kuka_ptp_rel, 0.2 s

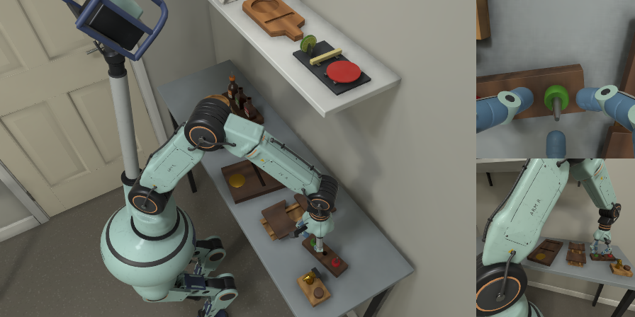R joints 32 21 98 8 52 -111, 406 -259 61, 0 1 -100, 27 96 1, 42, tips 0 -30 146, 25 14 146, -24 14 146. Torso joints 197. Base. Camera 83 -769 1176, 13 62 -77, 95 -29 -7

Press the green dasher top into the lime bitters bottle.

PTP_REL {A1 -0.30, A2 1.13, A3 0.89, A4 0.17, A5 -2.05, A6 -0.02}
GRIP(35.2)
SET_thumb({thumb_x 0.0, thumb_y 0.7, thumb_z 1.0})
SET_index({index_x -1.7, index_y -0.9, index_z 1.0})
SET_middle({middle_x 1.0, middle_y -1.0, middle_z 1.0})
